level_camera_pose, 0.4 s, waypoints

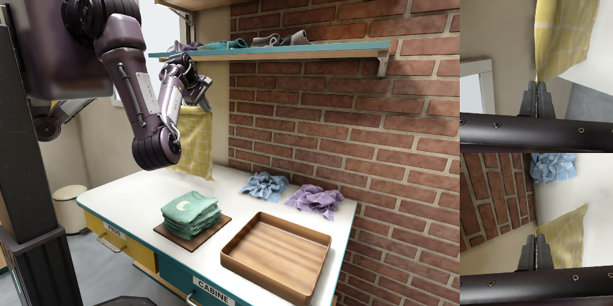R -89 129 938, 36 76 54, -42 65 -63, 2. L -393 130 1140, 36 76 54, -42 65 -63, 2. Base. Camera 530, 0 32 95, 100 -1 0
R478532485536576554458565437002 L402532535536576554458565437002 B500500500

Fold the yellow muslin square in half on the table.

R478533485536576554457565437000 L402532535536576554458565437000 B473575502
